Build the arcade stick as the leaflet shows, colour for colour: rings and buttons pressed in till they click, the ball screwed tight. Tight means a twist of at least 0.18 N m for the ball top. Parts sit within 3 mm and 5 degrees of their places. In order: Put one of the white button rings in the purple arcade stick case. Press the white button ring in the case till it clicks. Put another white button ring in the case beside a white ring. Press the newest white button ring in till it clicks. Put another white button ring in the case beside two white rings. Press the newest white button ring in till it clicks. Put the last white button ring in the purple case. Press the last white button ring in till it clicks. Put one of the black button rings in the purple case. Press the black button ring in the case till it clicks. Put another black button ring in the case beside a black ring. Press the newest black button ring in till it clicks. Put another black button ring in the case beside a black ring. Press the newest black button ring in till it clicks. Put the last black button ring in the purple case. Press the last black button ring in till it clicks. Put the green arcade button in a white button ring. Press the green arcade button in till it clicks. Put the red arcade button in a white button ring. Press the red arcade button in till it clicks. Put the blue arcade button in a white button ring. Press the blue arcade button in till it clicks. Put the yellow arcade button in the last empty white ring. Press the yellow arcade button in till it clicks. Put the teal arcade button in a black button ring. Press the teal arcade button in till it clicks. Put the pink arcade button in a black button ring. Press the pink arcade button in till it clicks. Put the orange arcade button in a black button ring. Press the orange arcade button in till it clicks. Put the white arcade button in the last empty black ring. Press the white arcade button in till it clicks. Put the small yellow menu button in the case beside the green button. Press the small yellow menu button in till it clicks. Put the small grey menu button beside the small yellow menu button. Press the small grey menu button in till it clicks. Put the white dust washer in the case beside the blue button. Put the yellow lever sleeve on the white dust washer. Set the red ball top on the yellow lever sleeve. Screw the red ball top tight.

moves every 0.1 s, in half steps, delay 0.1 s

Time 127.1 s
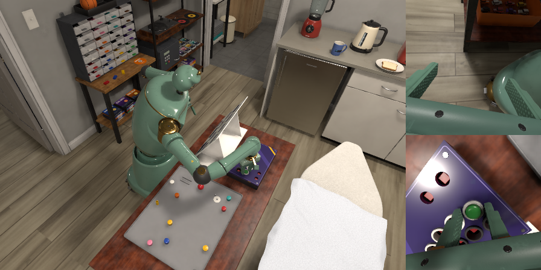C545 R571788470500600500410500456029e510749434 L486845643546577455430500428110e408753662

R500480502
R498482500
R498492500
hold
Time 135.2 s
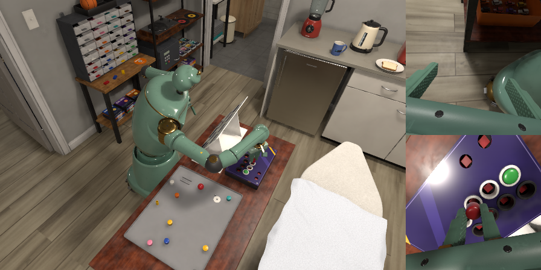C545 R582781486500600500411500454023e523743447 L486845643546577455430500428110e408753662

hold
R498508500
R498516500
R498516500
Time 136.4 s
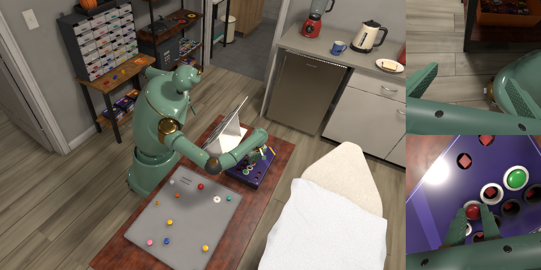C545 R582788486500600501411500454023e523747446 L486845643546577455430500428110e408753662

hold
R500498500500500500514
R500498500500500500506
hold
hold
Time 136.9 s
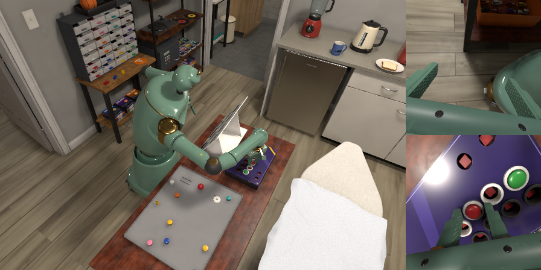C545 R582788486500600501411500454037e523747446 L486845643546577455430500428110e408753662

hold
R498488500
R498480500
R498484502
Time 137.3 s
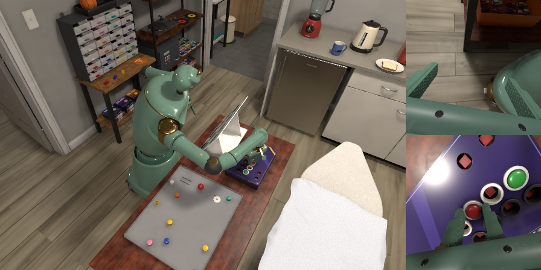C545 R582787486500600501411500454029e523747446 L486845643546577455430500428110e408753662

R500492502
hold
hold
R498500500500500500471
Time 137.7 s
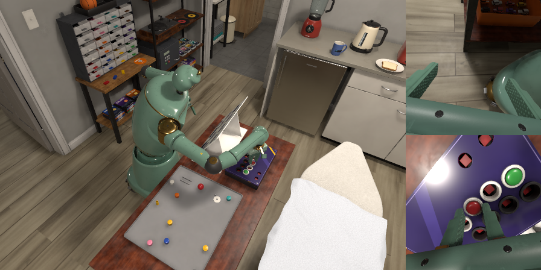C545 R582785486500600501411500455029e523745447 L486845643546577455430500428110e408753662

hold
hold
R500498500
hold
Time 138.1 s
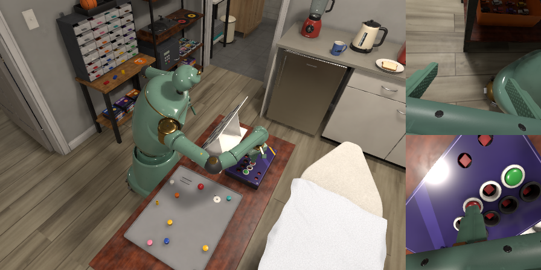C545 R582785486500600501411500455000e523745446 L486845643546577455430500428110e408753662

R500504500
R498512500
R498514500
R500512500
R500510500
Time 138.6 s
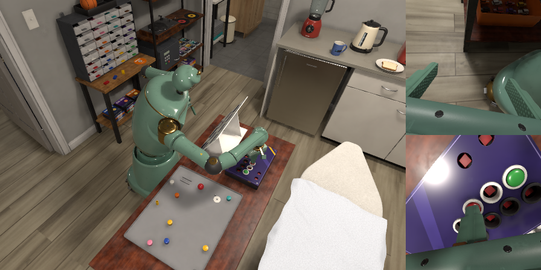C545 R582786486500600501411500454000e523746446 L486845643546577455430500428110e408753662

hold
hold
R497498495
R491486491
R472478473500504500500
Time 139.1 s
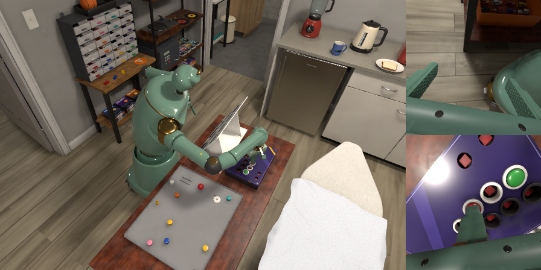C545 R582786486500600501411500454000e523746446 L486845643546577455430500428110e408753662

R452476456500508500500e457498455
R437480437500510500500e442502444
R428486430500510500514
R424488427500512500507
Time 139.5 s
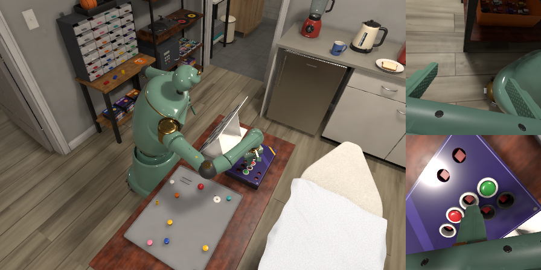C545 R573782477500600500409501459000e514745438 L486845643546577455430500428110e408753662

R425490425500514502500
R425494425500516502500
R423496425500516502523
R423496425500516502500
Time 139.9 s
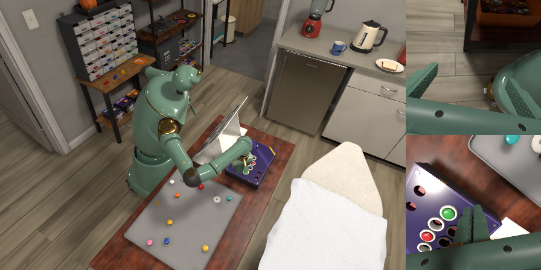C545 R557780461501600500405501468004e496745426 L486845643546577455430500428110e408753662

R423496425500516502514
R423500425500518502500
R423500425500518502500
R425500425500518502500
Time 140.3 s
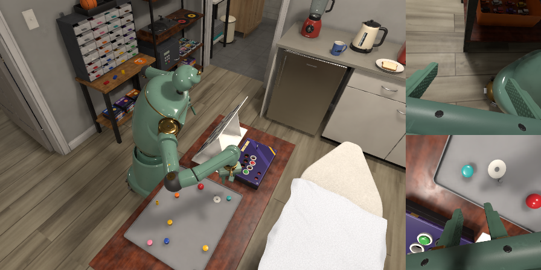C545 R541780445501600500402501480035e475743419 L486845643546577455430500428110e408753662

R425502425500518502500
R425504425500518500500
R422504427500518500504
R422504427500518502500
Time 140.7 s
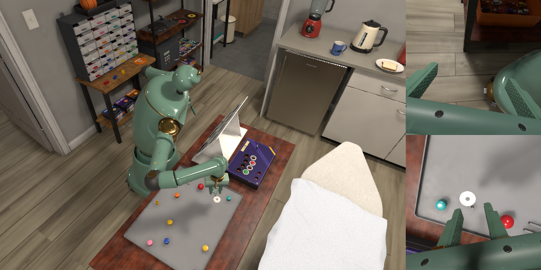C545 R525781429501600500400501493035e454740419 L486845643546577455430500428110e408753662

R424506427500518502500e430496517
R425508425500518500497
R426508428498516500500
R424508427498516502500
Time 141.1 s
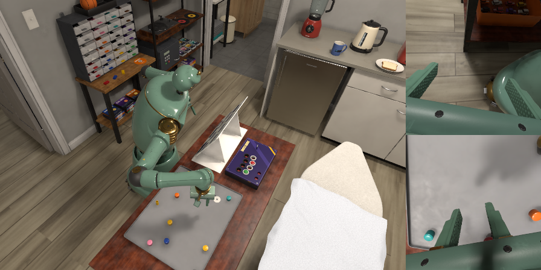C545 R509782413501600501400501507036e437738423 L486845643546577455430500428110e408753662

R424510427500516502500
R424512427500516502500e463498518
R426514428498514500500e469502515
R426516428498514500500e473502514
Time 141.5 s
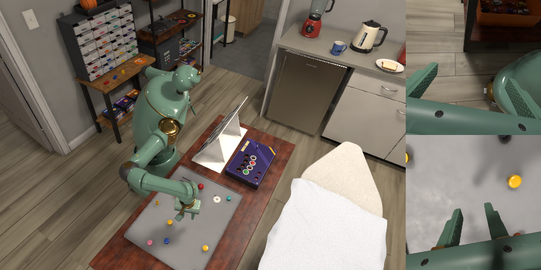C545 R492785397500600501402500518036e427737428 L486845643546577455430500428110e408753662

R428516428498512502500e482498511
R435518437500510502500e491498507
R446518447500508500500e496506501
R460514461498506500500
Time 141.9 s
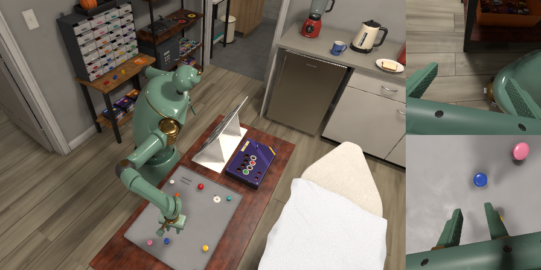C545 R477789382500600501404500527036e423737430 L486845643546577455430500428110e408753662

R475508476498504502500
R490504488
hold
hold
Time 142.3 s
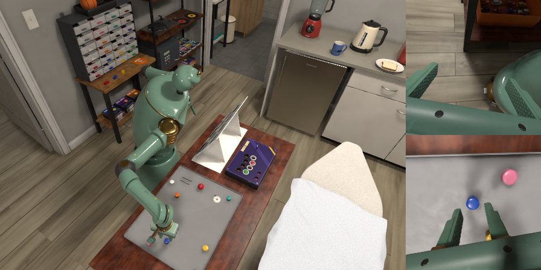C545 R471791376500600500405500531036e423737430 L486845643546577455430500428110e408753662

hold
R500510500
R500522500
R500528498
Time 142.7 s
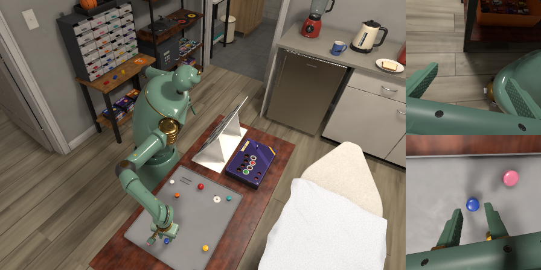C545 R471793376500600500405500530036e423738430 L486845643546577455430500428110e408753662

R500524500
R500516500
R498510500
R498506500
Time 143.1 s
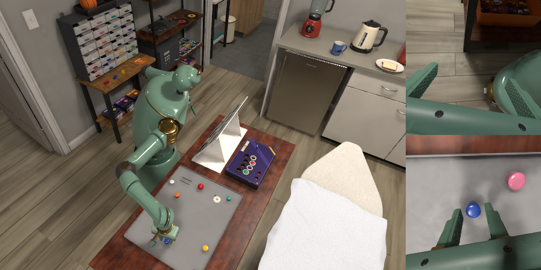C545 R471797376500600500405500530036e423739430 L486845643546577455430500428110e408753662

hold
hold
R500498500500500500464
hold
hold
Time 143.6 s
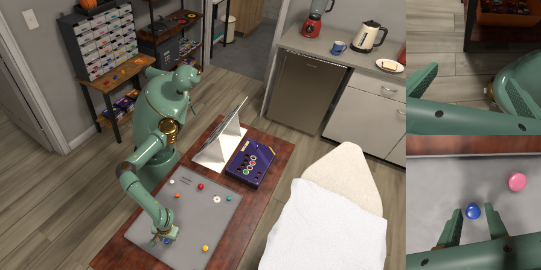C545 R471798376500600500405500530036e423740430 L486845643546577455430500428110e408753662

hold
hold
R500492500
R500484500
R500470502
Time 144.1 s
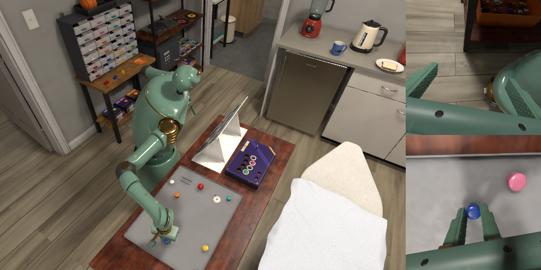C545 R471797376500600500405500530023e423739430 L486845643546577455430500428110e408753662

R500458500e500490502
R500458500
R500464500
R500480500
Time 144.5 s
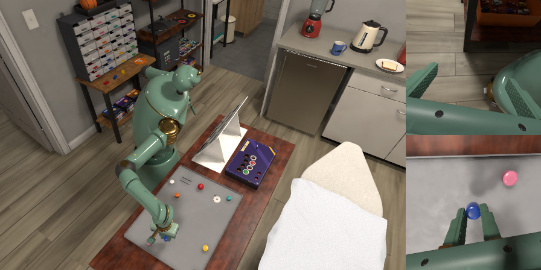C545 R471790376500600500405500530023e423737430 L486845643546577455430500428110e408753662

hold
R500500500
hold
R500498502
R508492511
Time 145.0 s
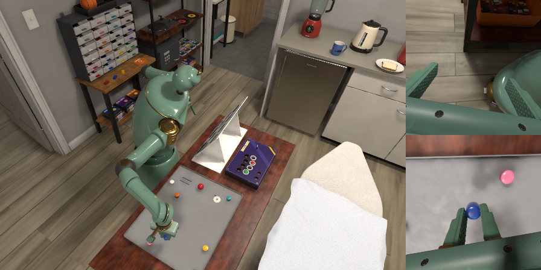C545 R471787376500600500405500530023e423736430 L486845643546577455430500428110e408753662

R521486524
R536480538
R549478550
R563478565500500498500e507504495
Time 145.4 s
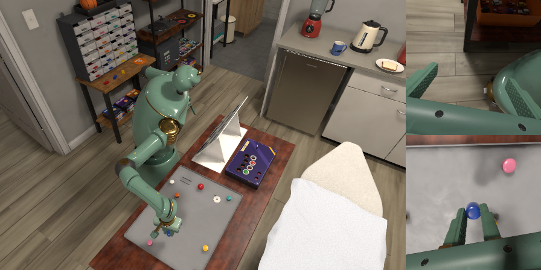C545 R476785381500600500405500530023e423734430 L486845643546577455430500428110e408753662

R569478574e514510490
R575480579e525506486
R575484579e531506483
R575488579e540508480
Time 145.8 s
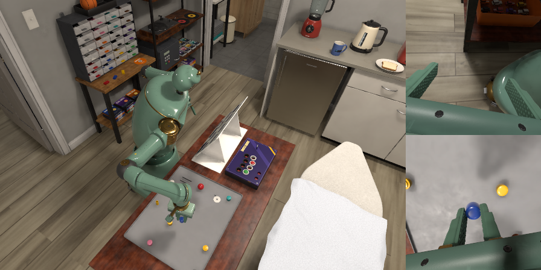C545 R490780396500600499405500531023e426735428 L486845643546577455430500428110e408753662

R575488579e548510477
R575492579e554514476
R577492579
R575494579
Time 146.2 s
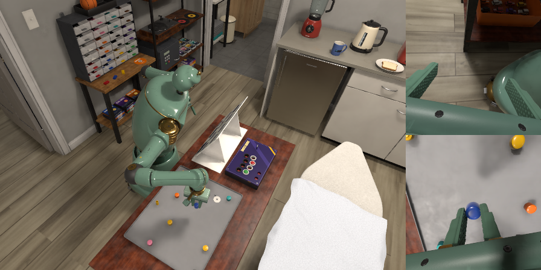C545 R506778413500600499405500530023e436737424 L486845643546577455430500428110e408753662

R576494581
R576494581
R574496581
R575498579
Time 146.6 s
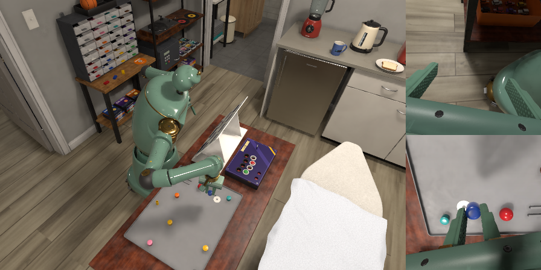C545 R522776430499600500405500531023e453739419 L486845643546577455430500428110e408753662

R575498579
R575500579
R575500579e602508518
R575502579
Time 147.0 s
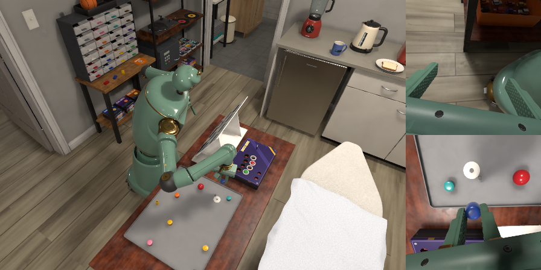C545 R539776447499600500405499530023e476744419 L486845643546577455430500428110e408753662

R575502579501498496500
R575504579
R575504579e588496544
R573506578
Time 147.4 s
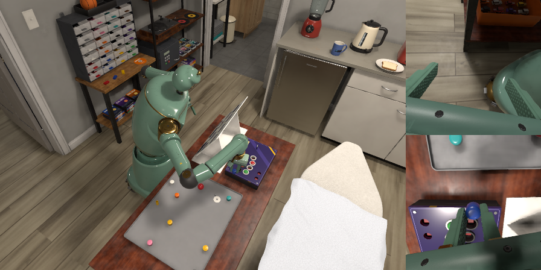C545 R555777464500600500405500530023e498745426 L486845643546577455430500428110e408753662

R573506578
R575508577e575492561
R573510576
R564510567
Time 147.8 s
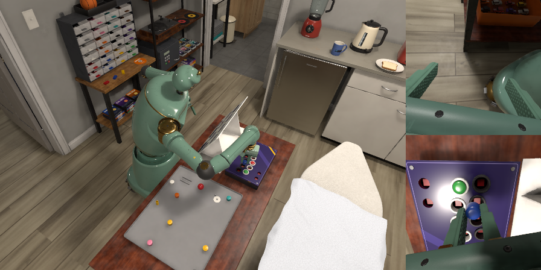C545 R571778482499600500405500530023e516743439 L486845643546577455430500428110e408753662

R556512557
R542510541
R527508524
R513504510
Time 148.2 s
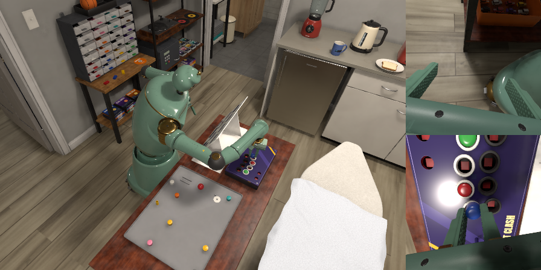C545 R583781494500600500405500530023e527743452 L486845643546577455430500428110e408753662

hold
hold
hold
hold
R498508500
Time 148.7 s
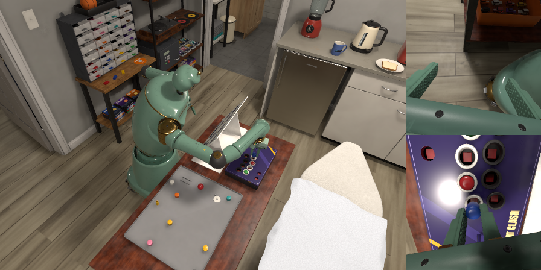C545 R585781496500600500405500530023e528743453 L486845643546577455430500428110e408753662

R498516500
R500516500
R500510500
R498510500
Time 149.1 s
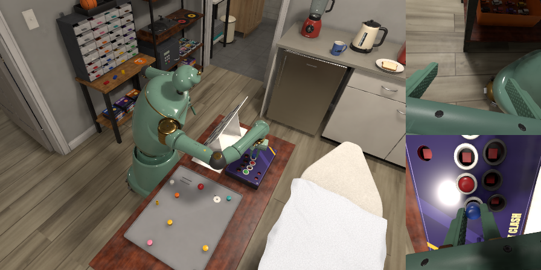C545 R585784496500600500405500530023e528745453 L486845643546577455430500428110e408753662

R498510500
R500510500
R500510500
R500508500
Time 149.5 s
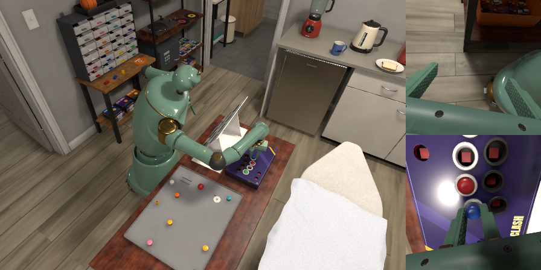C545 R585786496500600500405500530023e528746453 L486845643546577455430500428110e408753662

hold
hold
R498500500
hold
hold
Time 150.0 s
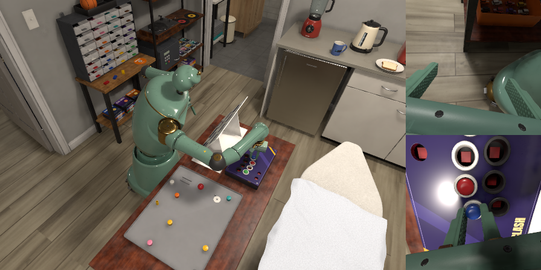C545 R585787496500600500405500530023e528747453 L486845643546577455430500428110e408753662

R500498500500500500514
R500498500500500500506
hold
hold
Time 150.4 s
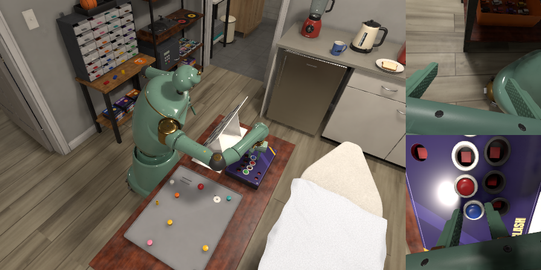C545 R585788496500600500405500530037e528747453 L486845643546577455430500428110e408753662

hold
R500488500
R500480500
R498484502
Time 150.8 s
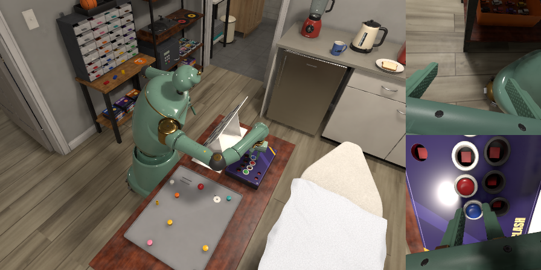C545 R585787496500600500405500530029e528746453 L486845643546577455430500428110e408753662

R498492500
hold
R500498500
R500498500500500500471
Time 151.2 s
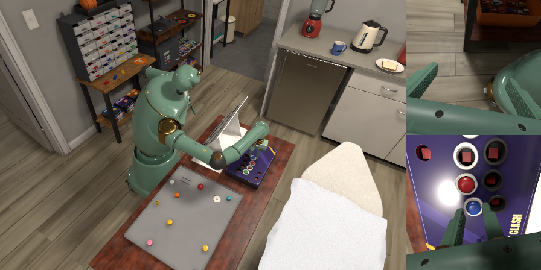C545 R585785496500600500405500530029e528745453 L486845643546577455430500428110e408753662

hold
R498500500
hold
hold
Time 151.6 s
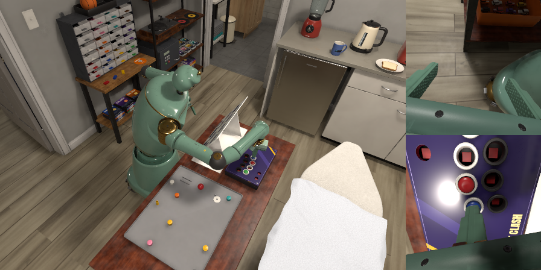C545 R585785496500600500405500530000e528745453 L486845643546577455430500428110e408753662

R500506500
R500512500
R500514500
R498512500
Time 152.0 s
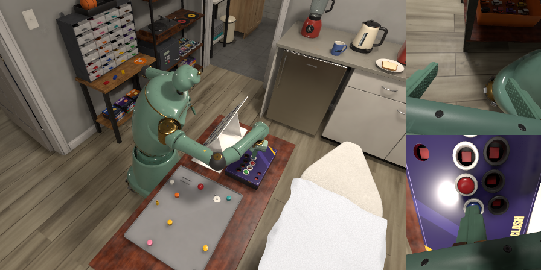C545 R585786496500600500405500530000e528746453 L486845643546577455430500428110e408753662

hold
hold
R496498497
R489484492
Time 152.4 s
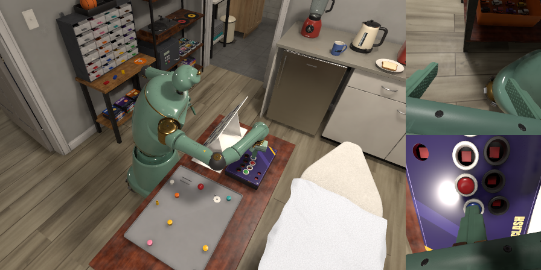C545 R585786496501600500405501530000e528746453 L486845643546577455430500428110e408753662

R470476475
R448476457
R430482440
R422484433500500502514e432504431
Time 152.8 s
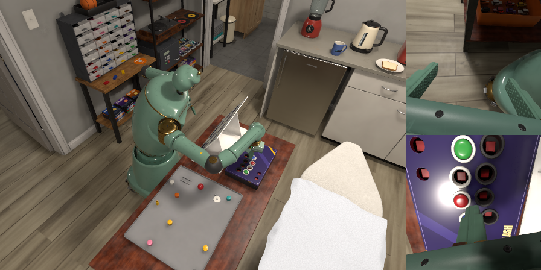C545 R577783489501600500404501530000e523744446 L486845643546577455430500428110e408753662

R418488428500500502508
R418492428500500502518
R416492428
R416494430502500502518
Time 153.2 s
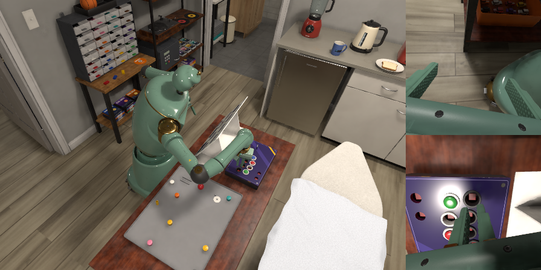C545 R560780474501600500404501530018e507745432 L486845643546577455430500428110e408753662

R418496430
R416498428500500502505
R416500428
R416500428
